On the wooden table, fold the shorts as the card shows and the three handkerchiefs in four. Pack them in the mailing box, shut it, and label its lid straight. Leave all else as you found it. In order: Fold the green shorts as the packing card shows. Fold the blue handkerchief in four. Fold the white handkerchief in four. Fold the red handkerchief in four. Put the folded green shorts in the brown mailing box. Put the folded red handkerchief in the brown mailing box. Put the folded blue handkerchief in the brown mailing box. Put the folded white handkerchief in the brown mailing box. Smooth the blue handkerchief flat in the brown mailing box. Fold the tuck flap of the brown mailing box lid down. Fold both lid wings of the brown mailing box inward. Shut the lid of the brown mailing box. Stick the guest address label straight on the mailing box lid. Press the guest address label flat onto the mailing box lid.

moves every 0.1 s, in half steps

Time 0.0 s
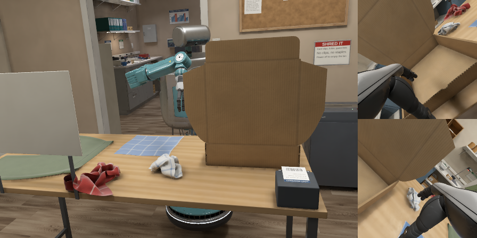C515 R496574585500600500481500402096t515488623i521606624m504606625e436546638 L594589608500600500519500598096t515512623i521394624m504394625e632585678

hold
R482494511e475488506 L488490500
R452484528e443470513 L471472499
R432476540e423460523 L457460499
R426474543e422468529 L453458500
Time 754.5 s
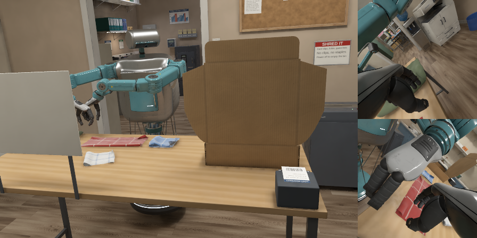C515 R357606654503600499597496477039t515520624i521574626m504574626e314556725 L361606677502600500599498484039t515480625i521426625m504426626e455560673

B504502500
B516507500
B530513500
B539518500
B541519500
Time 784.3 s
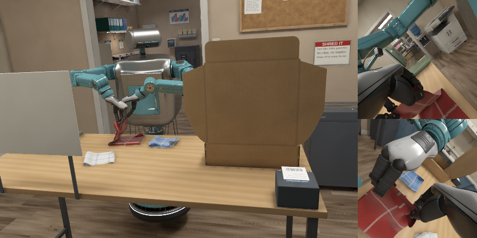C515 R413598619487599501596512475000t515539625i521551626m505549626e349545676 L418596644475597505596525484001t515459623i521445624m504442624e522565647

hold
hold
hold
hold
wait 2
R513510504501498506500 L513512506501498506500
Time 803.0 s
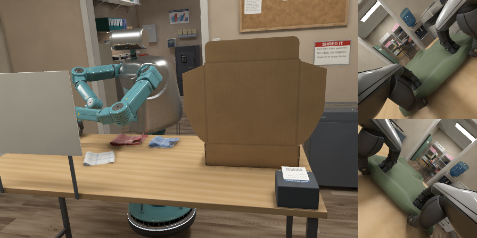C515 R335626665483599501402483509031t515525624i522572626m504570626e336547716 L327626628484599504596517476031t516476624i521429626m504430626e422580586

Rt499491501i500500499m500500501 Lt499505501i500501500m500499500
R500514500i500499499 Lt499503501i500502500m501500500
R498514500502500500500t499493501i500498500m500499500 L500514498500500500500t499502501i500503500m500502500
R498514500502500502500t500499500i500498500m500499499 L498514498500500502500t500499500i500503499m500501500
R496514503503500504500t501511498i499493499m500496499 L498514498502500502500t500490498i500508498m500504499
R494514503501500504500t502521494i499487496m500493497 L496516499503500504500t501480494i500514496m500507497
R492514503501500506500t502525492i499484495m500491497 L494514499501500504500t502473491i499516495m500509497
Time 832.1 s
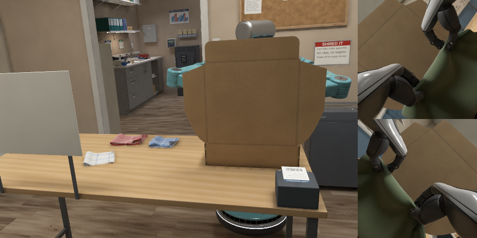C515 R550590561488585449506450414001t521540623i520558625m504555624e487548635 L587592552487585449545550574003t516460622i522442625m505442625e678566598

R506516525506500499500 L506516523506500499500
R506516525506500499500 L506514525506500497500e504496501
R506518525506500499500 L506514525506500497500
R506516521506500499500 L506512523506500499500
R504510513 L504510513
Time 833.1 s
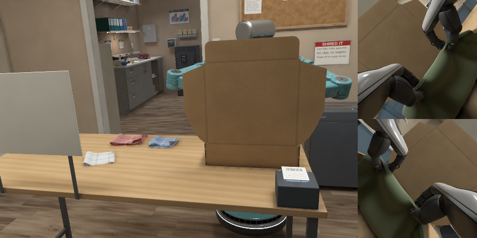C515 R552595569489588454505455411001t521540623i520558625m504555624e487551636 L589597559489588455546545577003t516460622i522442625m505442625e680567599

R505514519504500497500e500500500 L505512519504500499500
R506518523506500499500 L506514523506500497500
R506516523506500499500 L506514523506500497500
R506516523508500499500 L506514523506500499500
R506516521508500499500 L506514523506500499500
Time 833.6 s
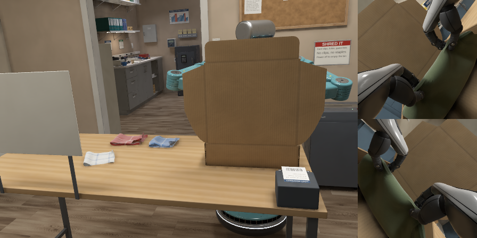C515 R553599574490590458505458409001t521540623i520558625m504555624e487552636 L590600564490590458546541578003t516460622i522442625m505442625e681569599

R506514521506500499500 L506512521506500497500
R506516521506500499500 L506514521508500497500
R506516521508500499500 L506514521508500499500
R506516523508500499500 L506514521506500499500
R506516521506500499500 L506514521506500499500
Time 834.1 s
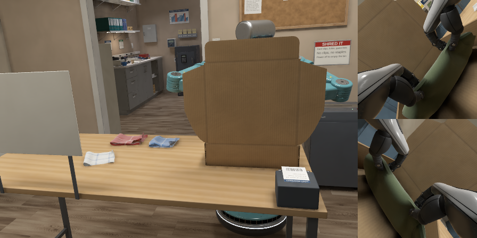C515 R555603580491593464504464407001t521540623i520558625m504555624e487554636 L592604570491593464547536581003t516460623i522442625m505442625e681571600

R506516521506500499500 L506514523508500499500
R506516521508500497500 L506514521508500497500e502498500
R506516521508500497500 L505514519508500497500
R505516519508500499500e502500498 L505514519508500499500
R505516519508500499500 L506514521508500499500
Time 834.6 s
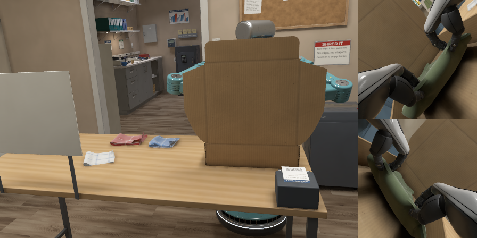C515 R556608586493595470503470405001t521540623i520558625m504555624e487556636 L593608577493595470547529583003t516460623i522442625m505442625e682572601

R505516519508500499500 L506512521508500499500
R503516520510500498500 L505512519510500496500
R505516519510500498500 L505514519510500496500
R505516519508500497500 L503514520508500499500
R505516515506500497500 L503512516506500499500
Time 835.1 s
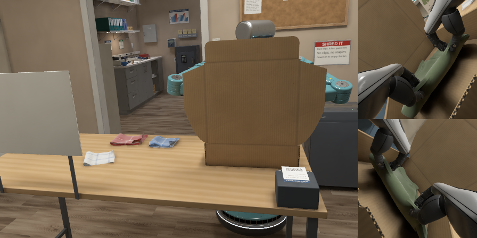C515 R558612592495597478503478403001t521540623i520558625m504555624e487558636 L595612582495597478548522585003t516460623i522442625m505442625e682573602

R502514512504500499500 L502512512504500499500
R504512510504500499500 L504512510504500499500
R504510510504500499500 L504512510504500499500
R504510510504500499500 L504512510504500499500
R502512510504500499500 L502512510504500499500
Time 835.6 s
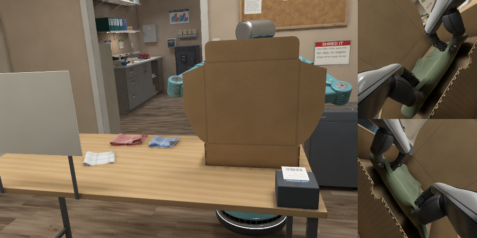C515 R558615595495598481503481402001t521540623i520558625m504555624e488560637 L595616585495598481548519586003t516460623i522442625m505442625e682575602

R501514508504500499500 L502512510504500499500
R501512508504500499500 L502512510504500499500
R504512510504500499500 L504510510504500497500
R504510510504500499500e502500498 L503510508504500497500
R501506506e502496498
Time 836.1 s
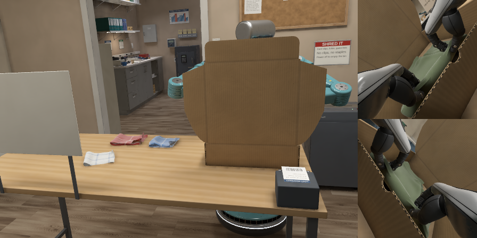C515 R559619597496599484503485401001t521540623i520558625m504555624e488562637 L596619588496599484548515586003t516460623i522442625m505443625e682576603

R500502502 L500502502
hold
hold
hold
R498504500 L498504502
R496508503 L497508505
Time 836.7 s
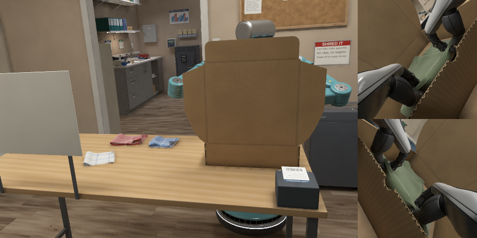C515 R559620597496599485503485401001t521540623i520558625m504555624e488561637 L596620588497599485548515586003t516460623i522442625m505443625e682577603

R497510505 L497510505e498500500
R497510505 L497510505e498500500
R497512505 L497510505e498502500
R496512503i500484494 L497510505
R498504498t497514494i500489496m500497498 L496506499t501486495i498512495m500505498
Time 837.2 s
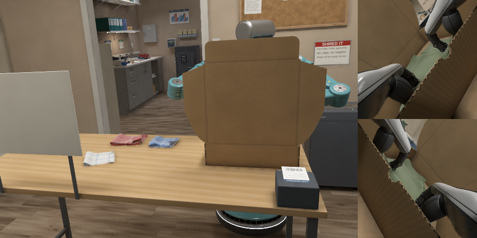C515 R558622598496599485503485401001t521540623i521558625m504555624e488563638 L595622589497599485548515586003t516460623i522442625m505443625e681577603

R499500494t495503499i500496499m500502500 L495502495t500498499i499504498m499500499
R500498490t494489501i500507500m500511501 L493498493t499512502i500492500m499491501
R502496489t494493501i500503500m500505501 L493494493t499507501i500497500m499497500
R503492495t495488501i500509500m500509501 L495492497t499512501i500491500m500492500
R503488504t497493500i500503500m500502500 L499490504t500506500i500497500m500498500
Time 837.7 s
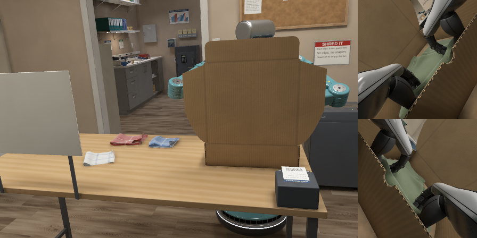C515 R559621597496599485503485401020t515529624i521564625m504564625e488562637 L594621588497599485548515586021t515471624i521435625m504436625e680577603

R503488508t499491500i500507500m500507500 L499488508t500509500i500493500m500493500
R501486508t501499500i500502500m500502500 L499486506t500502500i500498500m500498500
R503480506t501495500i500507500m500507500 L501480504t500505500i500493500m500493500
R500472502t501499500i500503500m500503500 L500472502t500501500i500497500m500497500
R500470500t501493500i500508500m500508500 L500468500t500507500i500492500m500492500
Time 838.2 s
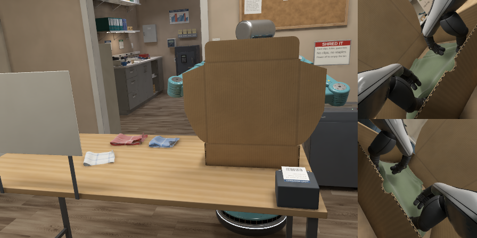C515 R559616598496599485503485401033t515523624i521571625m504571625e488560637 L594615589497599485548515586034t515478624i521428625m504429625e679576602

R500468500t500498500i500502500m500502500 L500468502t500502500i500498500m500498500
R500468502t500494500i500505500m500506500e499476496 L500468502t500505500i500495500m500495500
R500468500m500503500e499474496 L500466500
R499458496e497472496 L497458496
R499446492e498466498 L497448492e493468485
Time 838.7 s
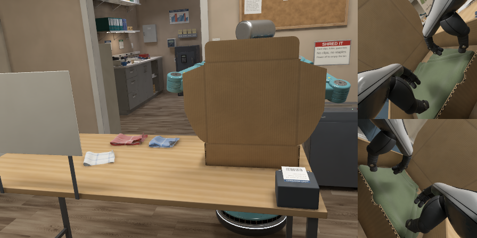C515 R559607598496599485503485401044t515517624i521576625m504577625e487554636 L593607589497599485548515586045t515483624i521423625m504423625e678571599

R498442490e498464498 L498442490e495462485
R498442488e498462500 L498440488
R498442488 L498442488
R498440488 L498442488
R498442490 L498442490
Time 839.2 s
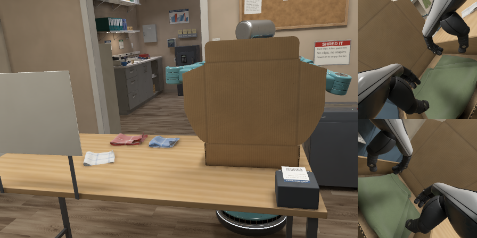C515 R558592595496599485503485401045t515517624i521577625m504577625e486545636 L593592586497599485548515586045t514483624i521423625m504423625e676562596

R498446490 L497446492
R499466494 L497466494
hold
hold
R500500500
hold
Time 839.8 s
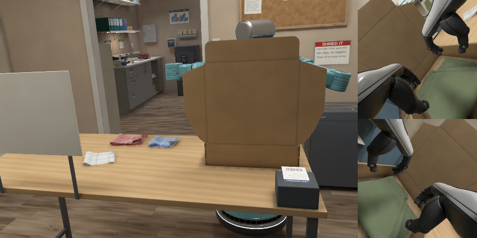C515 R558584594496599485503485401045t515517624i521577625m504577625e486541637 L593584585497599485548515586045t514483624i521423625m504423625e675558595

R498500500500492500500 L504500499500508500500
R492504501502478500500 L508502497502520500500
R488506504504468501500 L509504494504530497500i500501500
R487504504504466501500e462500539 L509506494504534497500
R488504504504464501500t500501500m500499500e466496538 L510506496504534497500
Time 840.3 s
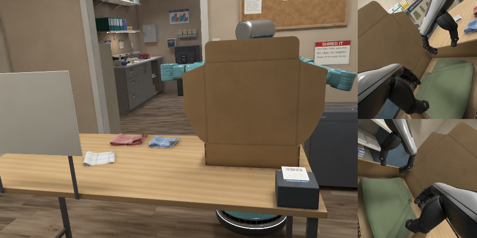C515 R556585595498599487525488404045t515517624i521577625m504577625e480541643 L594585584495599488566512574045t515483624i521423625m504423625e683558598

R488506504504464501500 L510504496504534497500
R488506504504464501500i500499500 L509504494504534497500t501499500m500501500
R488506504506466501500 L509506494501534496500
R488504502504466501500 L509506494501534496500t501498500i500501500
R488504502504464501500 L509506494504534497500t500494500i500504500m500501500e520492511
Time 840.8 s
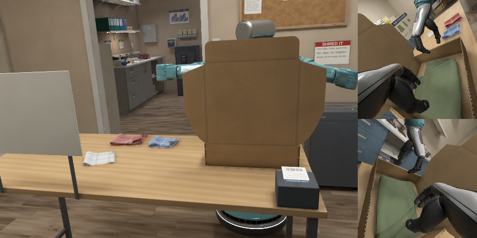C515 R553586596500600490553492415043t515517624i521576625m504576625e473542651 L597586583496600491585508552044t515482624i521424625m504424625e690558602

R488506504504464501500 L509504494504534497500t500498500i500501500
R488506504504464501500 L509504494504534497500t500501500
R487506504504464501500t500502500i500499500m500499500 L509504494504534497500t500502500
R486504502505464503500t501506500i500497500m500498500 L510504496504534497500
R488504502505464503500t500502500i500499500m500499500 L510506496502534498500
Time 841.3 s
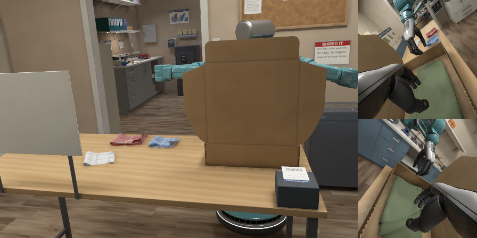C515 R550588597501600495580496440039t515520624i521574625m504575625e471543655 L599588582497600496598504520042t515481624i521425625m504425625e693557603

R490506502504464501500t500499500 L509506494502534498500
R488506504504466501500t500498500 L509506494503534495500i500501500m500501500
R488504504504466501500 L508506497503534495500
R488504504504464501500 L508504497501534496500t500498500
R490506504504464501500e508504487 L509504494501534496500t500499500
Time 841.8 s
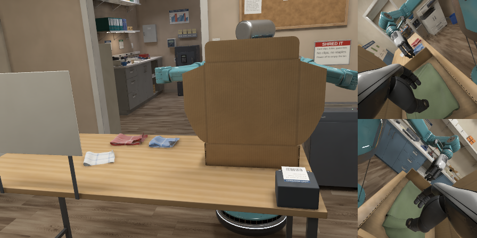C515 R547589598501600499595499468040t515519624i521575625m504575625e472546653 L602589581499600499599501489040t515481624i521426625m504425625e690558602

R492504501502472502500 L507504495502526498500
R496502501500486502500
hold
hold
hold
L500500500
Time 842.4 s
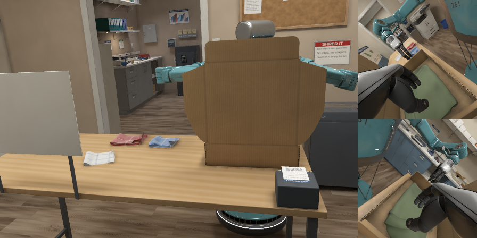C515 R546590598500600500597500477040t515519624i521575625m504575625e472546652 L602589581500600500598500481040t515480624i521426625m504425625e689559601

hold
B500498500
B500493500
B500486500
B499479500
B499472500
